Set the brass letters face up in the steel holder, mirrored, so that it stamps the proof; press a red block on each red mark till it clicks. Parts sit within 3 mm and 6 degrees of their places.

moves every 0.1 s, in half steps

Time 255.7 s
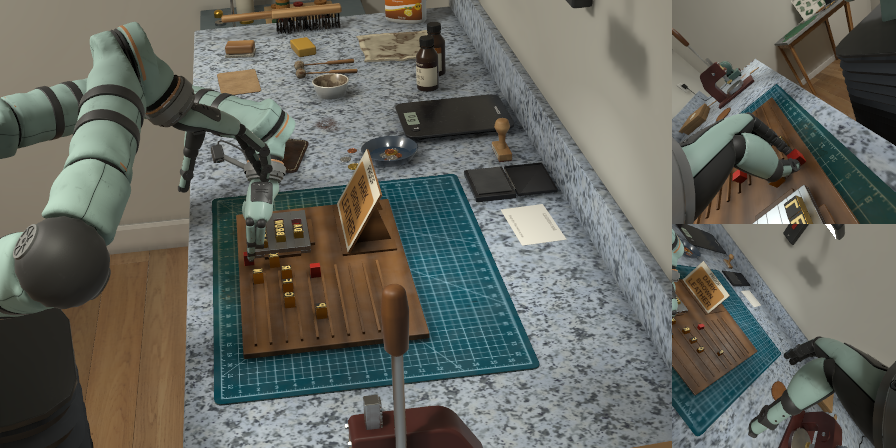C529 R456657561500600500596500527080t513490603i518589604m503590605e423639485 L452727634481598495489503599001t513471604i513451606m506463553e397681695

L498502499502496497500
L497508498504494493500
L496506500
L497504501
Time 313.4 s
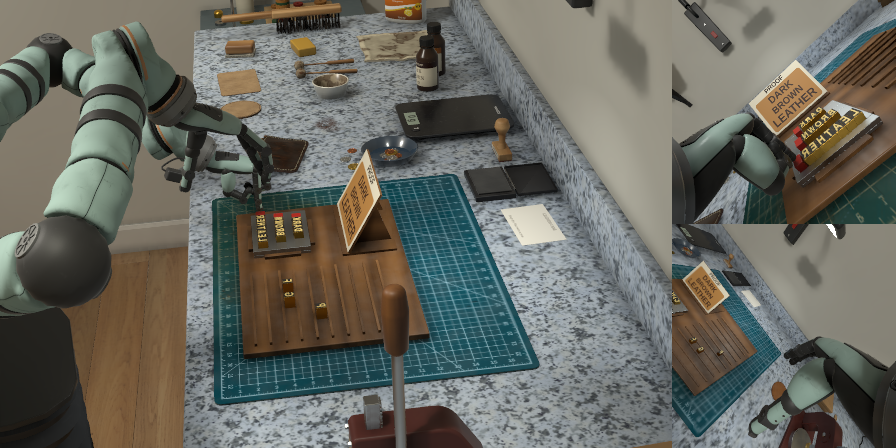C529 R456657562500600500596500527080t513490603i518589604m503590605e424639485 L453725669530595491405530490000t518463568i514460605m505463563e361672717

L494486499i500498501
Li500499500
L500496500
Li500501500
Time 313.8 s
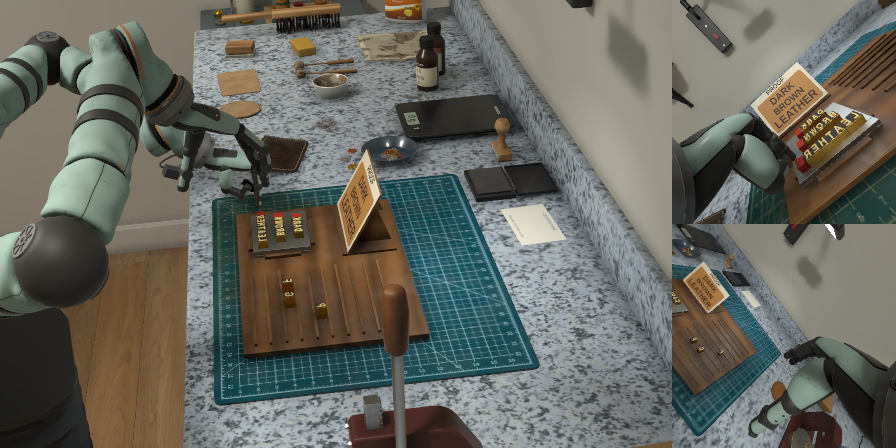C529 R456657561500600500596500527080t513490603i518589604m503590605e423639485 L452724669530595491405530490000t518463568i514459605m505463563e361671717

hold
hold
L497496498
hold
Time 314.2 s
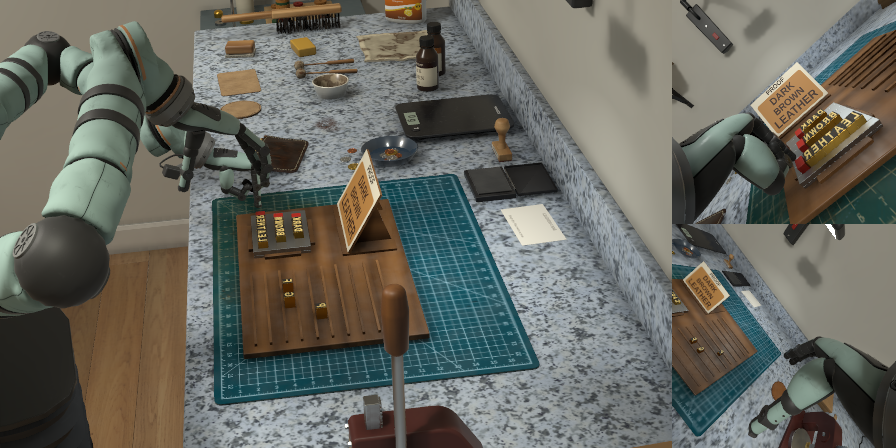C529 R456657561500600500596500527080t513490603i518589604m503590605e423639485 L452723669530595491405530490000t518463568i514460605m505463563e361671717

hold
hold
L497478501
L493456505
L484440516
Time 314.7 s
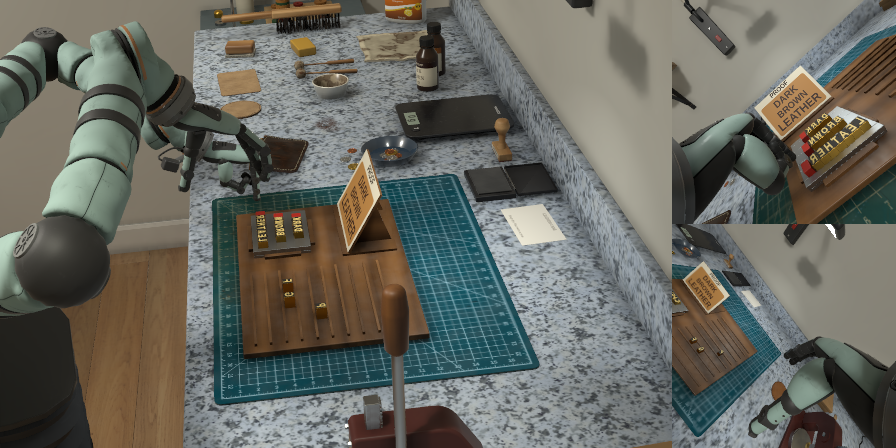C529 R456657562500600500596500527080t513490603i518589604m503590605e423639485 L452719670531595491405530490000t518463568i514460605m505463563e360668717

L475428527
L466426540
L458430550
L454438552
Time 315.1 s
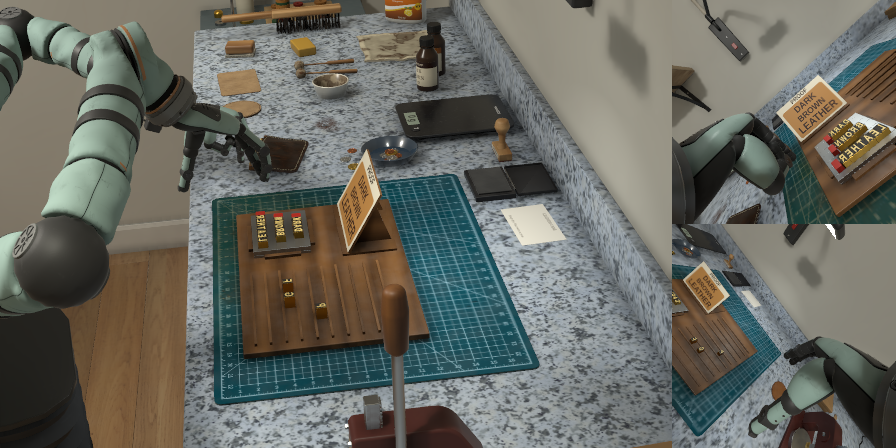C529 R456657561500600500596500527080t513490603i518589604m503590605e423639485 L445704678531595492405530490000t518463568i514460605m505463563e346658718

L457450551
L468466540
L479478525
L489488512
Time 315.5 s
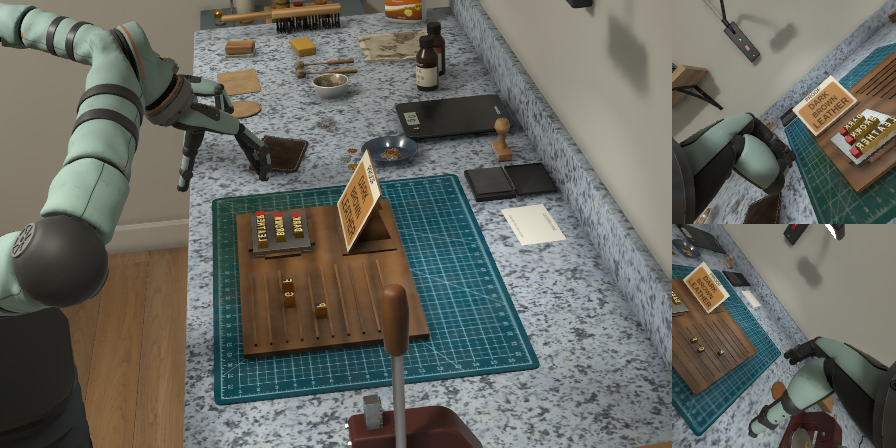C529 R455657562500600500596500527080t513490603i518589604m503590605e424639485 L438696687531595491405530490000t518463568i514460605m505463563e334653716

hold
hold
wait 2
Lt500500506i499493502m500500503
Lt498507524i499477504m500498517
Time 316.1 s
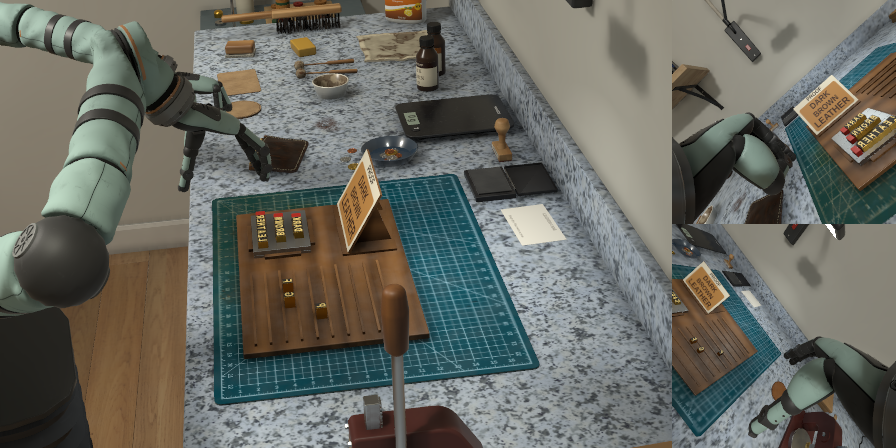C529 R456657562500600500596500527080t513490603i518589604m503590605e424639485 L438696688531595491405530490000t518463569i514459605m505463563e333653716

Lt496528536i500463502m499481535
Lt496543529i502464499m498454537
Lt497540514i504472496m499455525
Lt499526501i504483496m500465509
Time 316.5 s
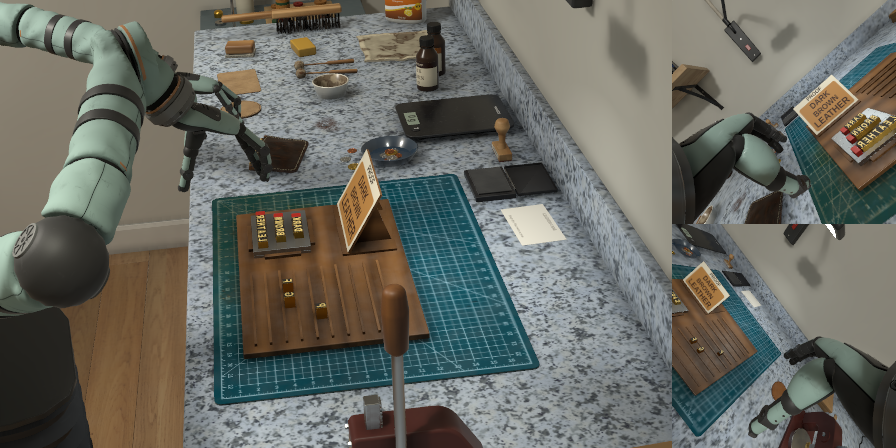C529 R456657562500600500596500527080t513490603i518589604m503590605e424639485 L438696688530595491405530490062t514498605i515421607m503428605e333653716

Lt499512498m500483500
hold
hold
hold
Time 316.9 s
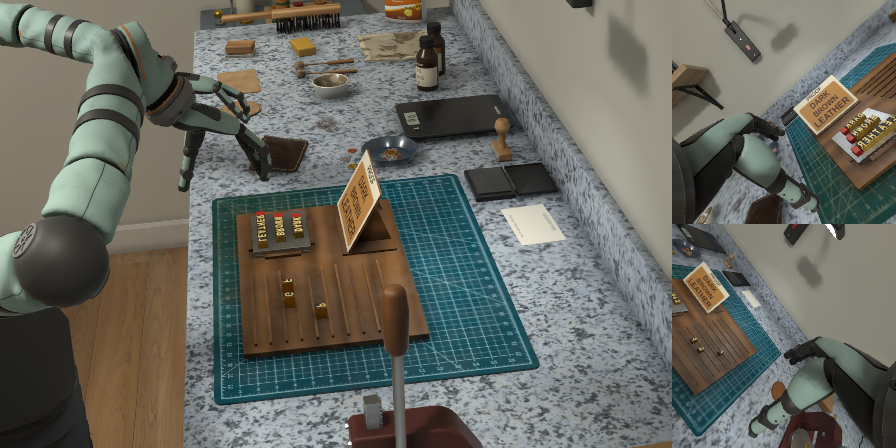C529 R456657562500600500596500527080t513490603i518589604m503590605e424639485 L438696688530595491405530490081t513510603i518414605m503411605e333653716

Lm500499500
hold
hold
hold
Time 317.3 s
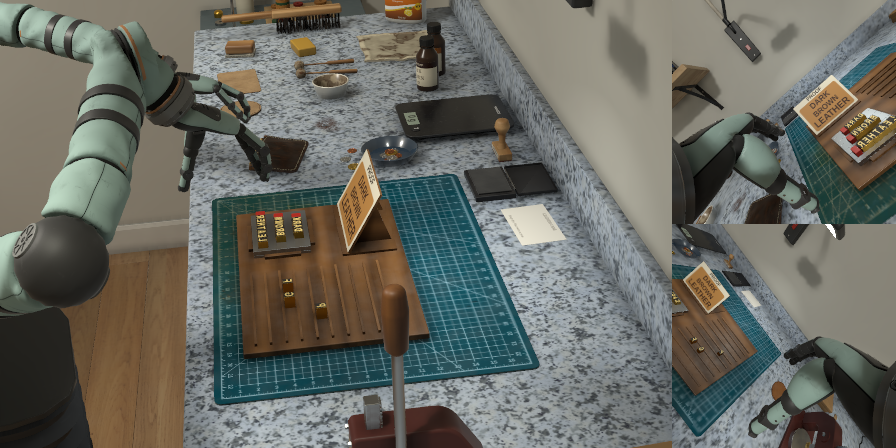C529 R456657562500600500596500527080t513490603i518589604m503590605e424639485 L438696688530595491405530490081t512510603i518413605m503410605e333653716

hold
hold
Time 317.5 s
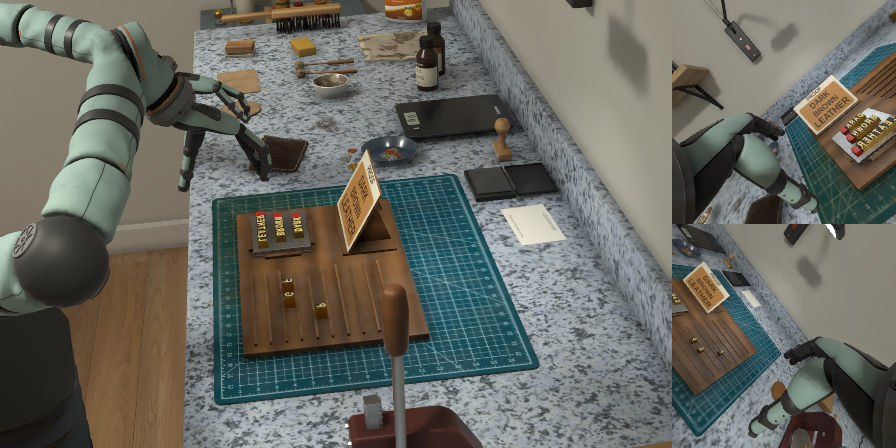C529 R456657562500600500596500527080t513490603i518589604m503590605e424639485 L438696688530595491405530490081t512510603i518413605m503410605e333653716

hold
hold
hold
hold
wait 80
done
